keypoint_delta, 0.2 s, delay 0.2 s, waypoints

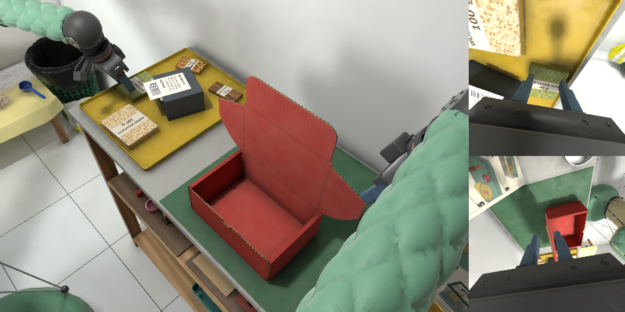R 223 498 343, -24 94 25, -73 0 -69, 30. L -319 701 854, 22 95 21, -70 0 72, 50. Base. Camera 750, 0 77 64, 100 1 0

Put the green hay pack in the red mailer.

R499500500 L505513506499501498499501498 B500500500
